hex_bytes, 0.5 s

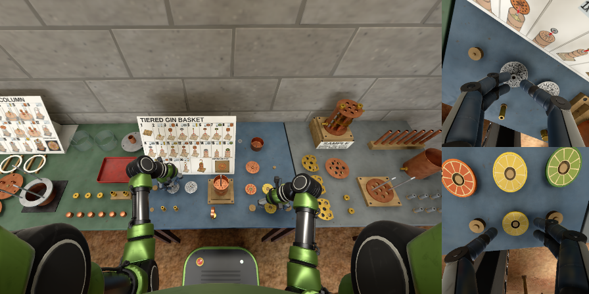R 220 865 241, 1 100 0, 100 -1 1, 60, tips 0 -39 145, 12 38 147, -12 38 147. L -222 860 337, -2 100 -1, 90 2 43, 15, tips 0 16 145, 12 -16 146, -12 -16 146. Base. Head 0 58. Camera 912, 0 85 53, 100 0 0

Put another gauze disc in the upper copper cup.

80080080080080080085E80080080080080080080080080080180287B800800800DF4800800800800800800800800800800800800800800
